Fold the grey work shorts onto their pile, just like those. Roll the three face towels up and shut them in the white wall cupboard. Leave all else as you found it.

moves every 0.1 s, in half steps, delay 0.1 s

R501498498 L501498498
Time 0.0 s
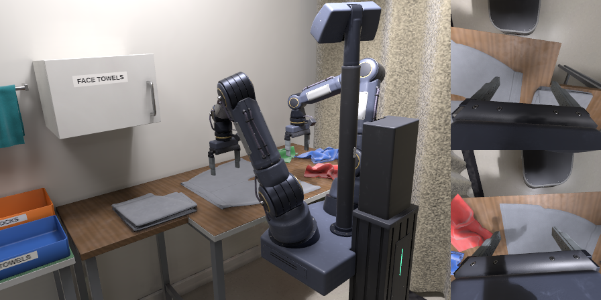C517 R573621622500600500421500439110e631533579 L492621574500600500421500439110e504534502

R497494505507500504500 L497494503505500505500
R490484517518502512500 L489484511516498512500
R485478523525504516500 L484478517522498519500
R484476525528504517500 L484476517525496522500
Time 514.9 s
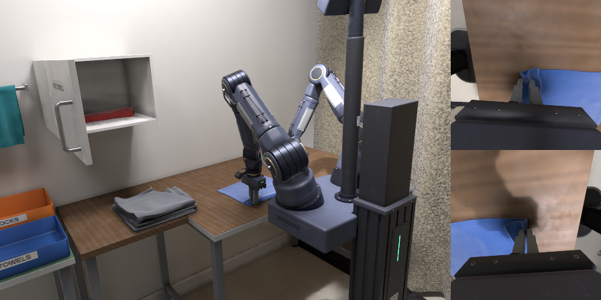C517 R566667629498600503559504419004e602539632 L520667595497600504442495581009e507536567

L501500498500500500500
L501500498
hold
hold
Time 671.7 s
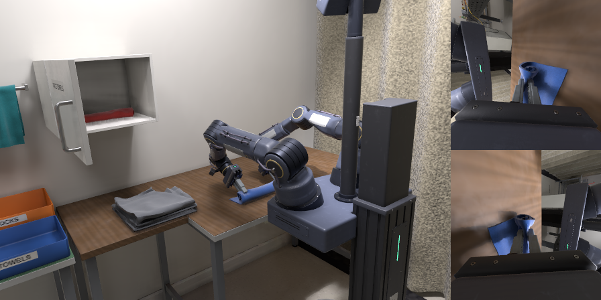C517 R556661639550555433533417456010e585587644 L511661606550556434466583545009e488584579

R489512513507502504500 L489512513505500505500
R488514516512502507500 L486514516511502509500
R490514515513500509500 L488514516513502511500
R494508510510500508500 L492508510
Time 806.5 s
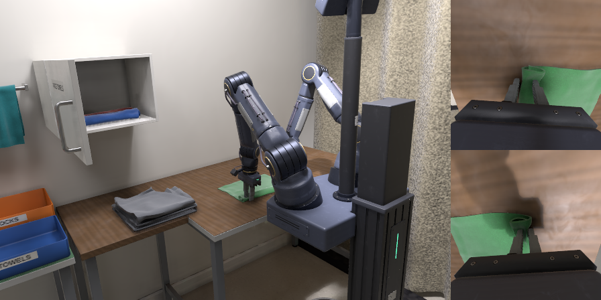C517 R561668637491599512556515419011e593536629 L515668607494599509445490583028e509538572

L501502498502500501500
L501502498502500501500
L501502498502500501497
L501502498502500501500
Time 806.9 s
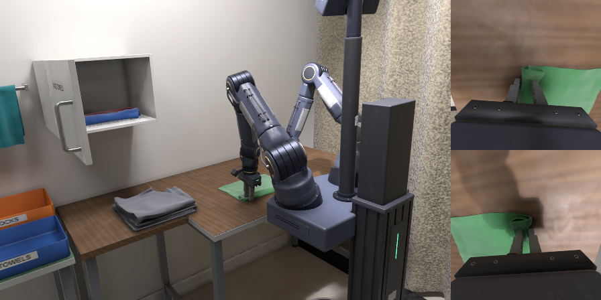C517 R561668638491599512556515419011e593536629 L515668607493599511446487583022e511537573

L503502495502500501497
hold
L501502498501500502497
hold
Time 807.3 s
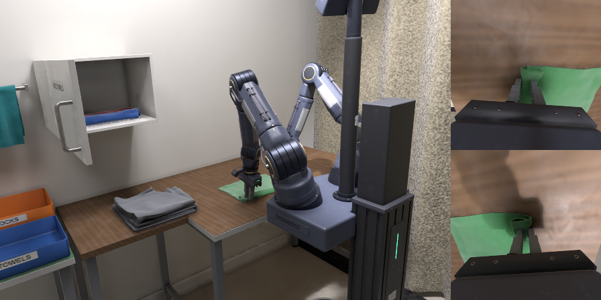C517 R561668638491599512556515419011e593536629 L515668607492599513446485583018e514536573

L501502498500500500497
hold
L501502498498500499497
hold
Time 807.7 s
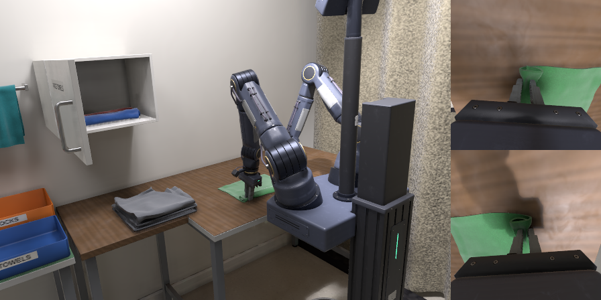C517 R561668638491599512556515419011e593536629 L515668607492599512446485583014e514536573

L499502498500500500497
hold
L499502498500500500497
R504502499499500496500 L499502498498500499500
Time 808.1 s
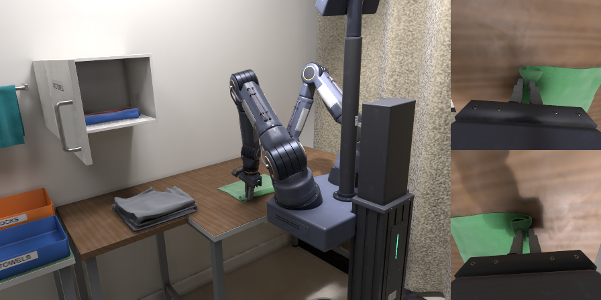C517 R561668638491599512556515419011e593536629 L515668607492599513446485583010e514536573

R505500496491500490500 L503498495488498493497
R507494496479502483500 L504494491477498485500
R507492494471502479500 L505490488472496481500
R506490492470500479497 L507488488470496481500
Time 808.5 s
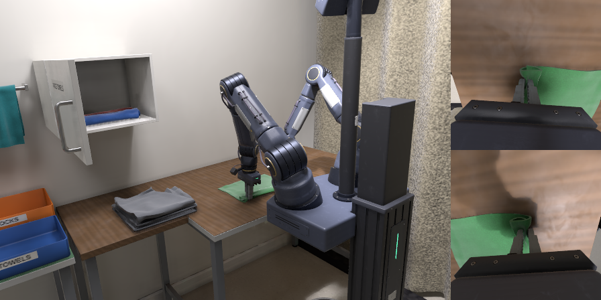C517 R561666637501600501556500417010e601541637 L516666606500600500444500583006e501540569

R506490490470498479500 L507488488470498479497
R506490492470498479500 L506490490470498479500
R505490495470498479500 L506490492470498479500
R503490495470500481500 L507490494471498479500
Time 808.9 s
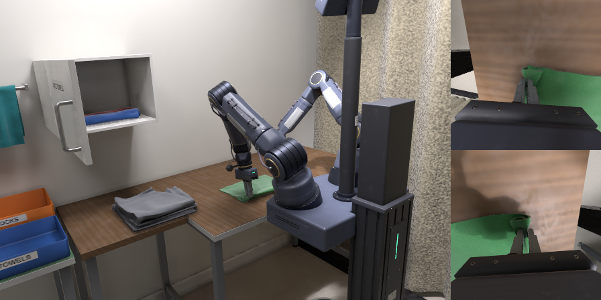C517 R562664636516597480555474421008e604549644 L517664605515597479444526579004e493548569

R503490497472500481500 L505490495472498481500
R501490498472498481500 L503492495472498481507
R499490498472498481500 L503492497471500479500
R500492500470498479500 L501492498471498479500
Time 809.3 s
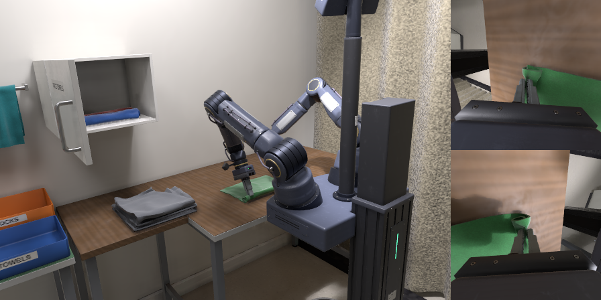C517 R562663636529588461551452429008e601557648 L517663604528587461449549571004e489557572

R501492502471500479500 L501492498471498479500
R501494502471500479500 L500492500472498481500
R497494505472500481500 L499494502472500481500
R496496507472500481500 L495496505472500481500
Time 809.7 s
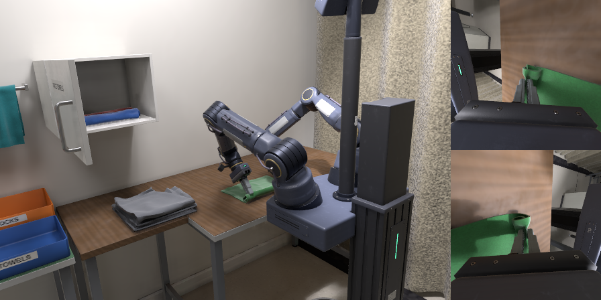C517 R562661637541572444542431441008e595569650 L517661604541573445457569559005e488568577

R494498510472500481500 L494498508471500479500
R492500510474500480500 L492500510472500481500
R493504512484500488500 L491504513482500488500
R491508513 L491508513
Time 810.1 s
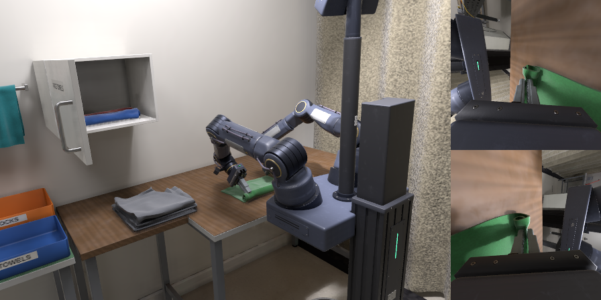C517 R560661640549556433532417454008e588582650 L516661607549556433467583545005e490582583

R492510515502498501500 L492512515503500503500
R492514515507498504500 L490514515508500506500
R490516517512500507500 L490514517510500508500
R490514517513500509500 L492514515513500509500
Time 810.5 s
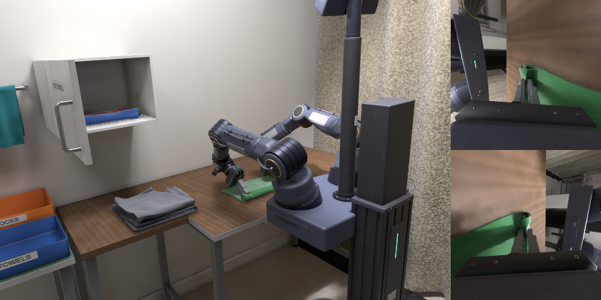C517 R558664643548560436535420451008e586584649 L513664611548560435465580548005e491584584

R494508510510500508500 L494510510510500508500
hold
hold
hold
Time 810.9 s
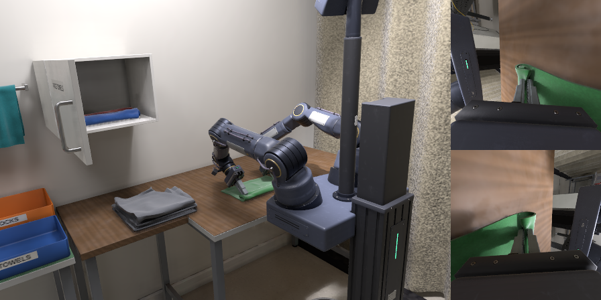C517 R557665645546564438537423448008e587583649 L512665612546564438462577551005e492583584

hold
R502500499500500500513
hold
hold
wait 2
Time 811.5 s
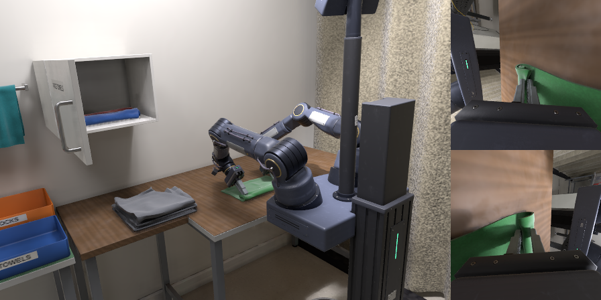C517 R557665645546563438537423448020e587583649 L512665612546564438462577551005e492583584

hold
R501502498
R503498495501500502500
R503498495
R503498495501500502500
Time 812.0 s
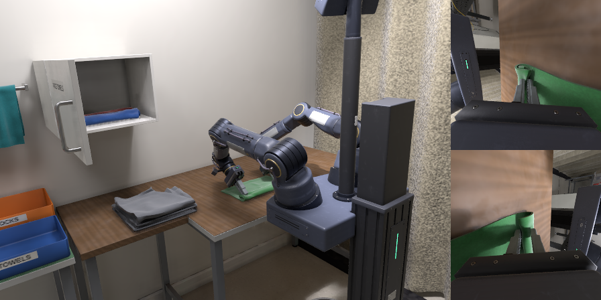C517 R557665644546564438537423449021e587583649 L512665612546564438462577551005e492583584

hold
hold
R497496505505500505500
R486490518513500509500
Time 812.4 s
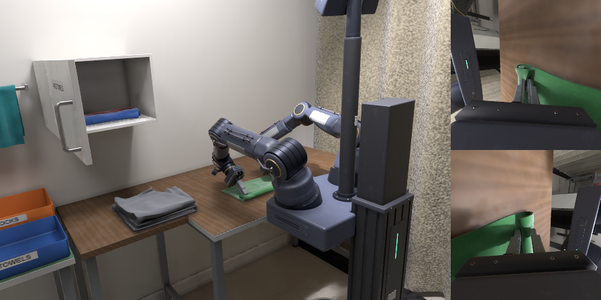C517 R557664645545565439538424447021e588581650 L512665612546564438462577551005e491583584

R483484521518500514500
R487480514524500518500
R497476505526500520500
R502472499529500521500
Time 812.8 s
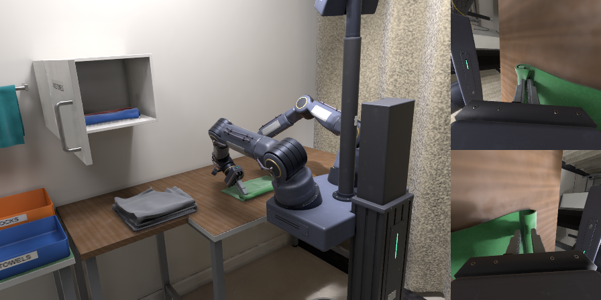C517 R555661648536578450547438437021e592570649 L512665612546564438462577551005e491583584

R503472495529500521500
R504476493529500521500
R504484493528500519507e542440487
R506494492528502519500
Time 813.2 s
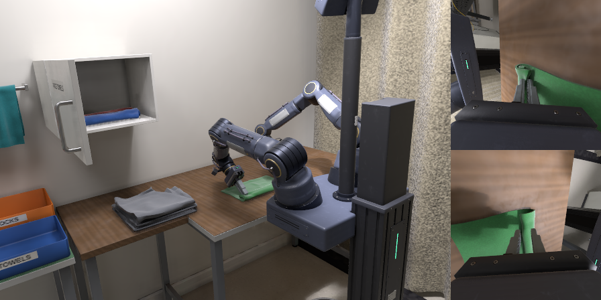C517 R555656647524592467554460426021e601555646 L512665612546564438462577551005e492583584

R508500490529502521500
R509500487529500521500
R510500485528500519500
R512500482528500519500
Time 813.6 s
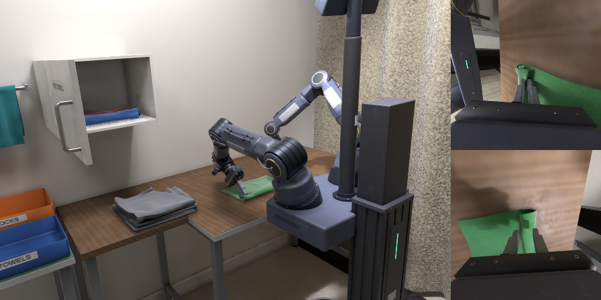C517 R557657645509599487558484420028e607544642 L512665612546564438462577551005e492583584

R515500479529500521500
R517500477530500521500
R513500480523500517500
R505498488
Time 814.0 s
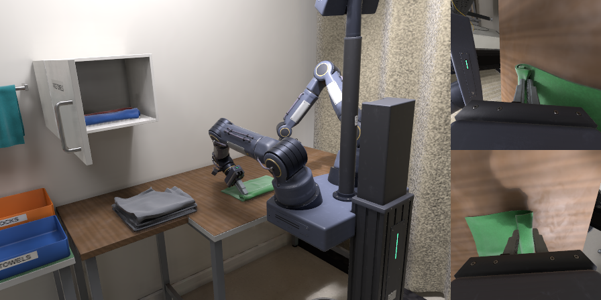C517 R560657641496600506559508419028e608534634 L512665612546564438462577551005e492583584

hold
R500500500500500500500
hold
hold
R503510495504500501500
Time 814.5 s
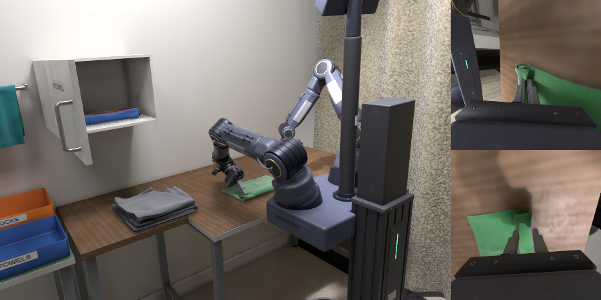C517 R560657641495600507559509420028e607534633 L512665612546564438462577551005e492583584

R505520495507500504500
R504524493
R503524495505500503500
R501524498
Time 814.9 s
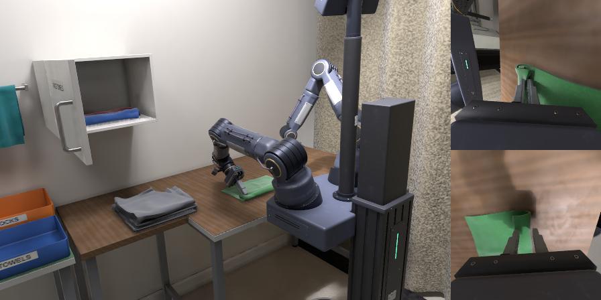C517 R561661640493599510558513420028e602534632 L512665612546564438462577551005e492583584

R499524498
R501524502
R500524500
R500514500
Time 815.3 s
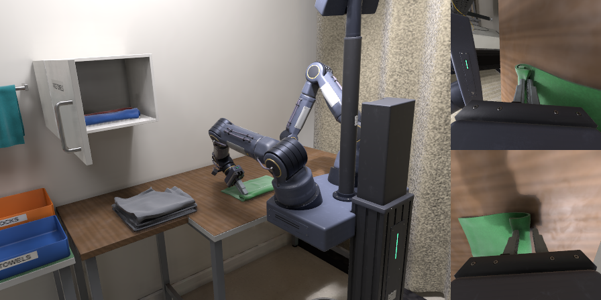C517 R561666640492599511559514420028e597537632 L512665612546564438462577551005e492583584

R500506500501498502497
hold
R502504499502500501500
hold
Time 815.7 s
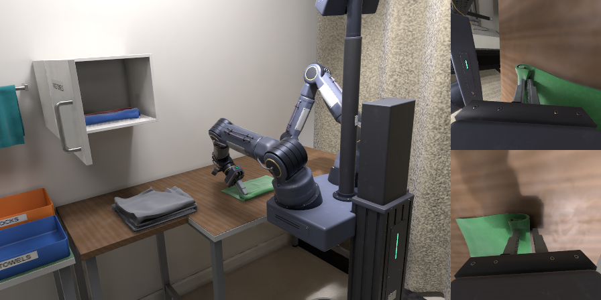C517 R560667640491599512559515421027e596537631 L512665612546564438462577551005e492583584

R501504498502500499497
R501502498502500501500
R503502497502500501497
hold
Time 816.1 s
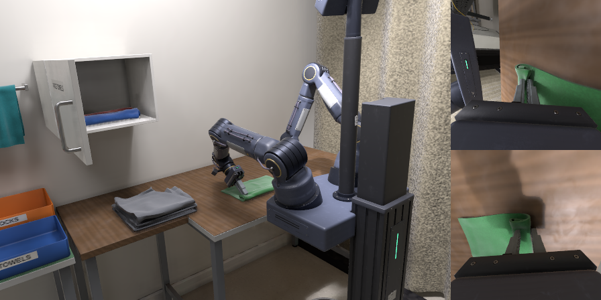C517 R560667641490598514559518421020e593536629 L512665612546564438462577551005e492583584

R503504497498500501497
hold
R503504497499500498497
hold
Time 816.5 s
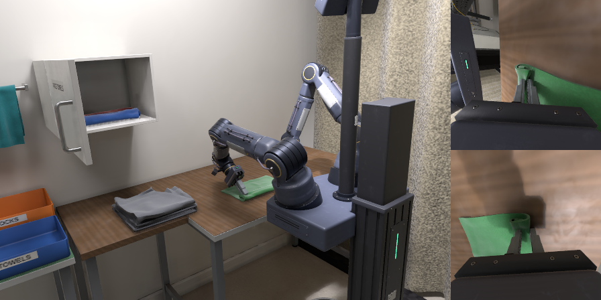C517 R560667641489598514559518421016e594536629 L512665612546564438462577551005e492583584

R503504495499500498497
hold
R503504495498500501497
R503504497
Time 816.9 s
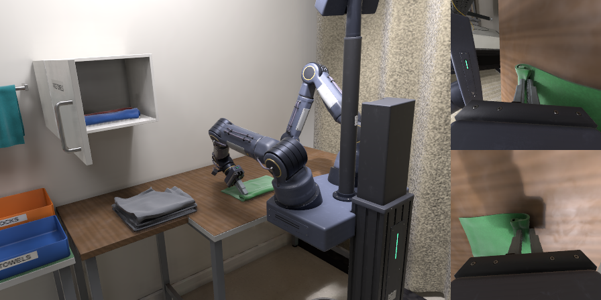C517 R560667641490598515559518421014e593536629 L512665612546564438462577551005e492583584

R503504497500500500497
hold
R503504495499500498497
hold
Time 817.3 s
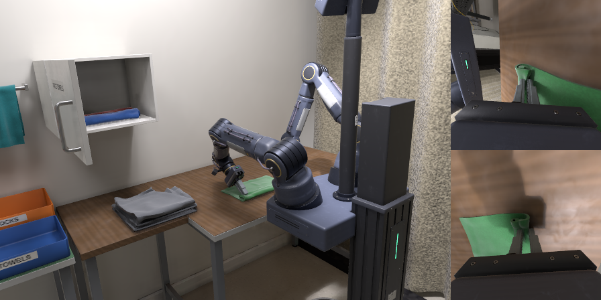C517 R560667641489598515559519421013e593536628 L512665612546564438462577551005e492583584

R503504497498500499497
hold
R503504497500500500497
hold
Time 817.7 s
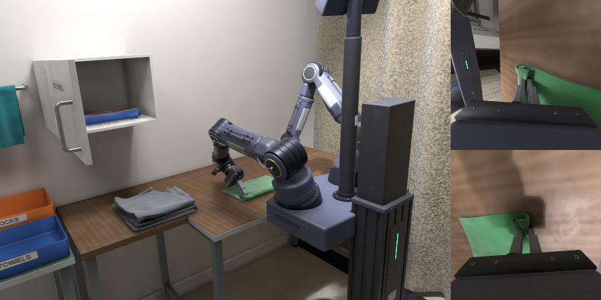C517 R560667641489598514559518421011e593536629 L512665612546564438462577551005e492583584

hold
L501500498500500500514
hold
hold
hold
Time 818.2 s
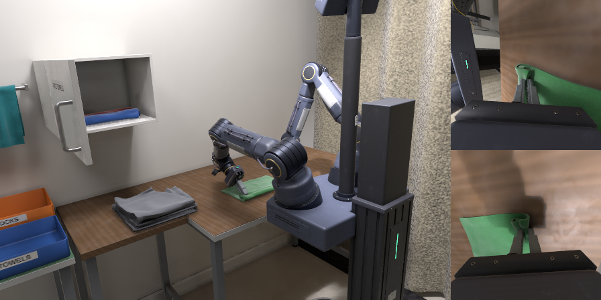C517 R560667640489598515559518421011e593535628 L512665612546564438462577551010e492584584

hold
L500502500
hold
L503496497
L504494493
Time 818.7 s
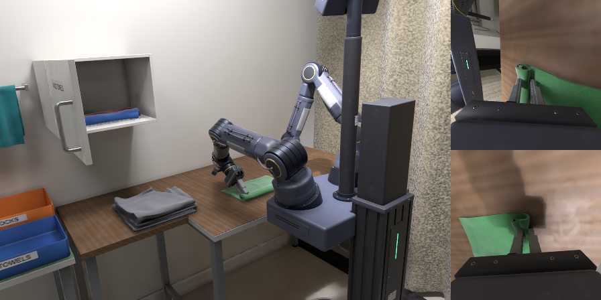C517 R560667640489598515559518421011e593536628 L513665612546564438462577551018e492583584

L504494493
hold
hold
L501498502502500501500
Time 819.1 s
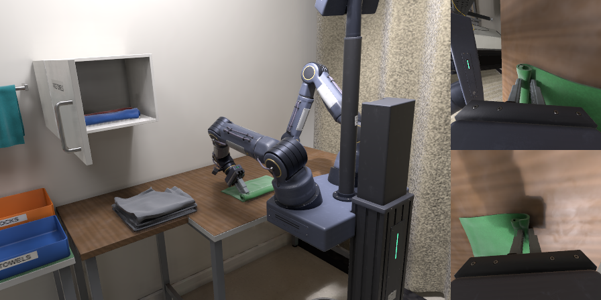C517 R560667640489598515559518421011e593535628 L513664611546564438462577551019e491582583

L491492513508500508500
L483486523516500512500
L485482521523500517500
L492480510526500518500
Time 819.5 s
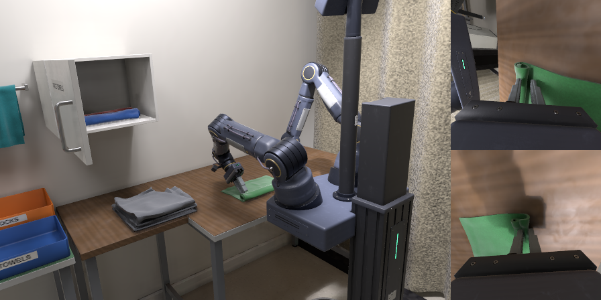C517 R560667640489598515559518421011e593535628 L510662615541573445457568559019e491576582

L498474501526500520500
L501472498528500519500
L505474495529500521500
L507480494529500521509
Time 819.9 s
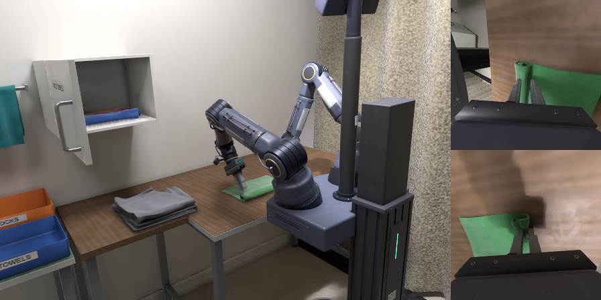C517 R560667640489598515559518421011e593535628 L510657615529587460448549570019e490559575

L506490492529502521500
L504498491529502521500
L507500488529500521500
L511500487528500519500
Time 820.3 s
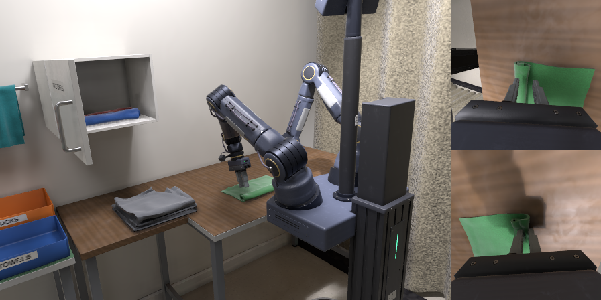C517 R560667640489598515559518421011e593536628 L511657613514597479443525578028e493547568

L514500482529500521500
L513500480529500521500
L515502479530500521500
L517502479528500517500
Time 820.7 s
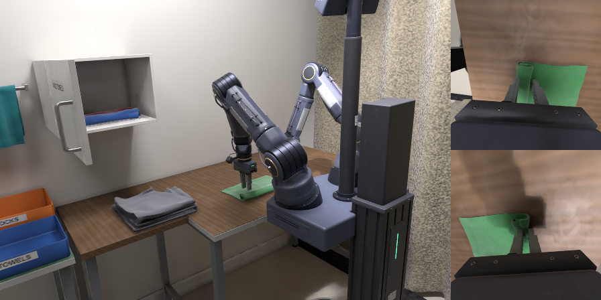C517 R560667640489598515559518421011e593536628 L514657609499600500441500581028e501536564

L512500484515500510500e532476495
L506498492505500505500
hold
hold
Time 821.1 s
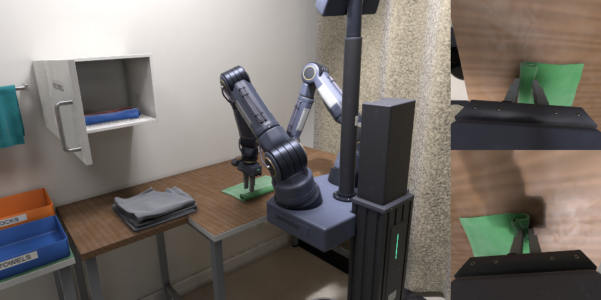C517 R560667640489598515559518421011e593536628 L516657608495600507441491580028e506532564

L503508497505500503500
L505518495507500504500
L504524493
L501524496505500503500
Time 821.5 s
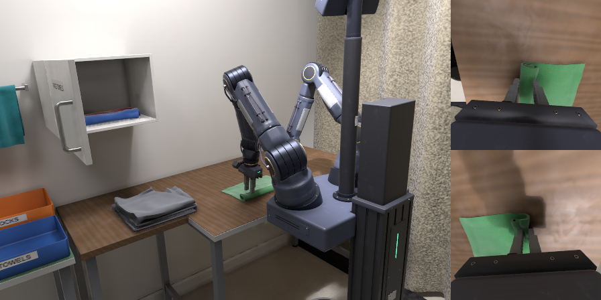C517 R560667640489598515559518421011e593536628 L516660607493599510441488580028e509533566

L501526498
L502524499
L500526500
L498524501
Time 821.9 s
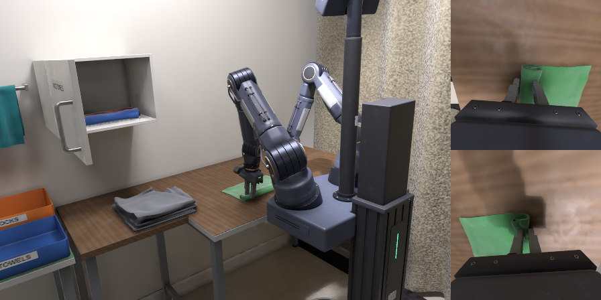C517 R560667640489598515559518421011e593536628 L516666607492599511441486580028e512535571

L500516500
L500506500500500500497
hold
L500502500502500501500
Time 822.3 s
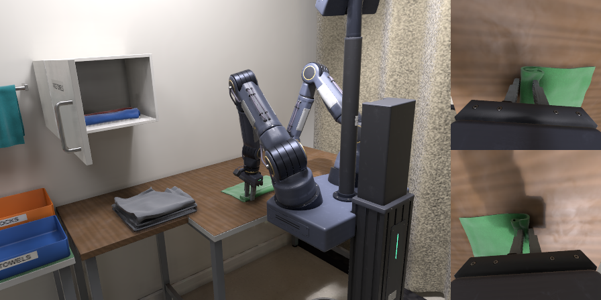C517 R560667640489598515559518421011e593536628 L516667607492599512441486580028e513536573

hold
L501502498502500501497
hold
L501502498501500502497
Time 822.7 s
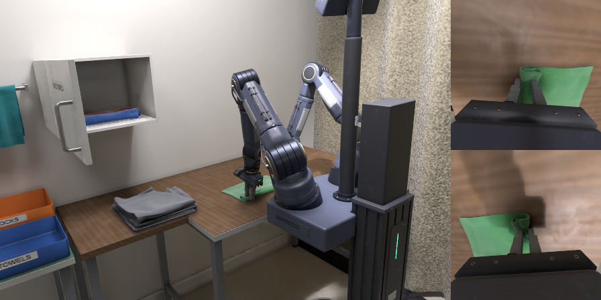C517 R560667640489598515559518421011e593536628 L516667607490599514442483579022e516535574

L501502498501500502500
L501502496500500500497
hold
L501502496500500500497
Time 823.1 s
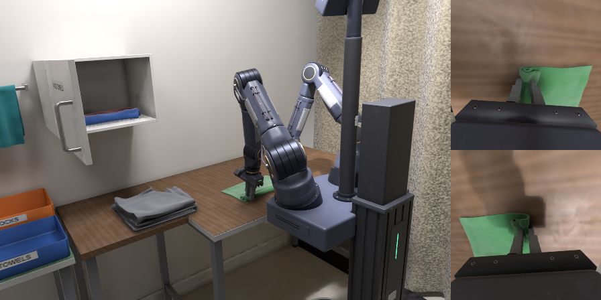C517 R560667640489598515559518421011e593536628 L516667607490598514442483579018e517535574

L501502498
L501502498500500500497
hold
L501502498500500500497
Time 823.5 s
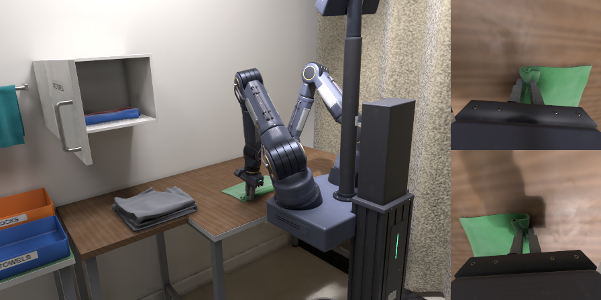C517 R560667640489598515559518421011e593536628 L516667607490598515442482579016e518535574

hold
L501502498498500501497
hold
L499502498499500498497
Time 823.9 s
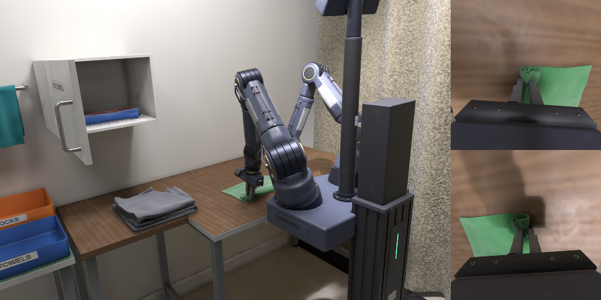C517 R560667640489598515559518421011e593536628 L516667607489598514442482579014e518535574

hold
L499502496500500500497
hold
L501504498500500500497
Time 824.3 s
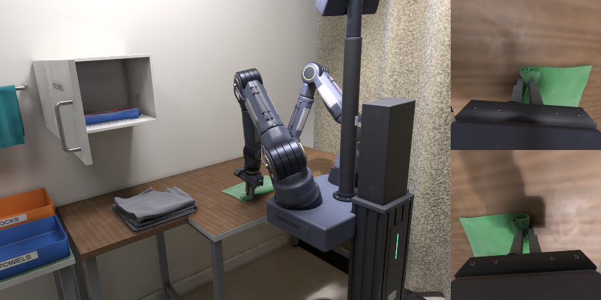C517 R560667640489598515559518421011e593536628 L516667607489598515442482579013e518535574

hold
hold
R505500496489500491500 L501498496488498493500
R507496494476500482500 L502494491475498484500
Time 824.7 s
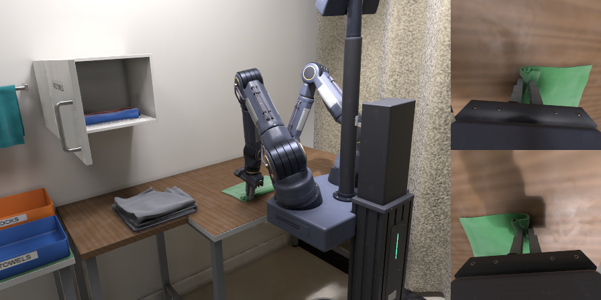C517 R560667640491599513559516421011e596537631 L516667607491599512442484580013e514536573

R508494492469502477500 L502490491470498479497
R507492488469500477497 L506490490471500479500
R509490487469500477500 L508490490471500477497
R508490490470500479500 L506490490471500477500
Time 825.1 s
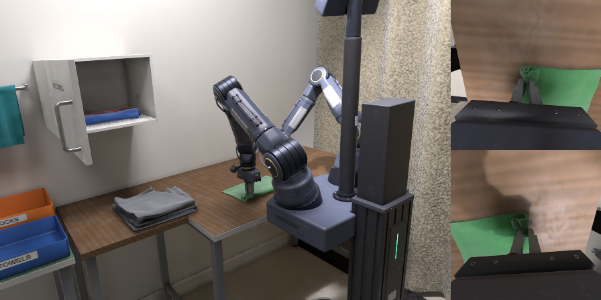C517 R561665639507599492559490420010e605544641 L517665606506600492441510580010e496543568

R506492490470500479500 L504490493471500479500
R504492493470500479500 L504492493471500479500
R505492495470500479500 L503492495471500479497
R503492495470500479500 L501492496470500479500
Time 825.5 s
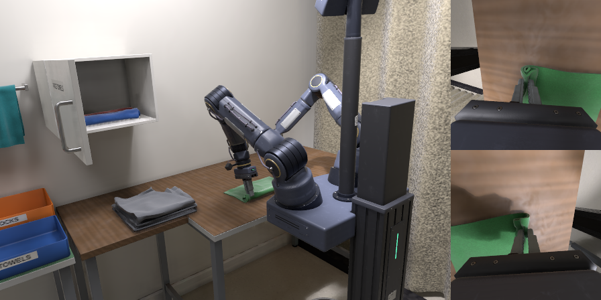C517 R562664638521594472555465425008e604553646 L517663605521594472444535575008e489552569

R503492495471500479500 L501492496471500479500
R501492498471500479497 L501492498471500479500
R501492498472500481500 L501492498471500479500
R500494500472500481500 L500494500472500481500
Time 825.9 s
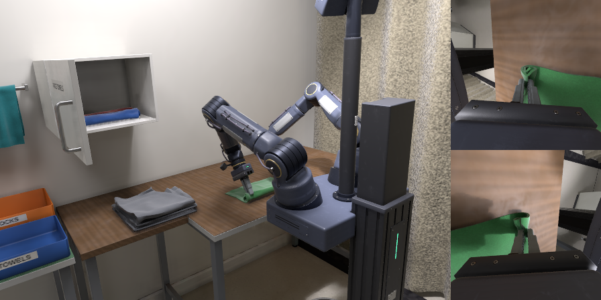C517 R562662638534582453548442434008e600562649 L518662605534582454452558566007e487562573

R499494502471500479500 L496496501472500481500
R497496505471500479500 L495496505471500479500
R496498507471500479500 L494496508470500479500
R492500510474500480500 L492498508472500481500
